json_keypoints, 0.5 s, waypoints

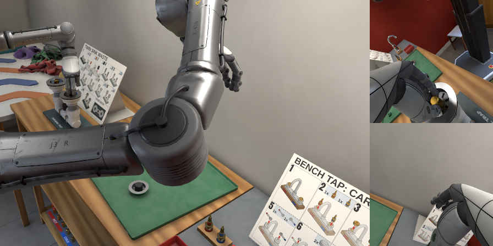R 669 -140 489, 0 0 -100, 100 0 0, 104, tips 9 -10 133, 25 112 135, 7 113 135, -11 113 131. L 440 590 194, -1 0 -100, 8 100 0, 16, tips 16 -34 134, 27 -65 135, 7 -66 135, -11 -47 60. Base. Camera 239 -785 843, 42 75 -51, 88 -46 5
{"right": {"points": [669.2, -140.3, 608.8, 606.9, -140.5, 489.0, 730.6, -140.4, 488.5], "thumb": [8.8, -10.0, 133.1], "index": [24.9, 112.2, 134.9], "middle": [6.5, 112.7, 135.3], "ring": [-11.4, 113.1, 131.3]}, "left": {"points": [440.5, 589.9, 313.7, 441.1, 607.3, 193.6, 438.3, 571.7, 193.7], "thumb": [15.8, -33.5, 134.1], "index": [26.6, -64.8, 135.4], "middle": [7.2, -66.2, 135.0], "ring": [-10.8, -46.8, 60.4]}, "base": [0.0, 0.0, 0.000]}

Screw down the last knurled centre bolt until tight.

{"right": {"points": [667.7, -139.8, 609.5, 605.5, -140.0, 489.7, 729.2, -140.0, 489.3]}, "left": {"points": [437.9, 590.3, 312.5, 421.6, 602.7, 192.6, 453.7, 577.6, 192.5], "thumb": [15.8, -31.8, 134.0], "index": [26.3, -69.4, 135.0], "middle": [7.1, -68.7, 134.8], "ring": [-10.8, -44.8, 65.4]}, "base": [-0.1, 0.1, 0.000]}
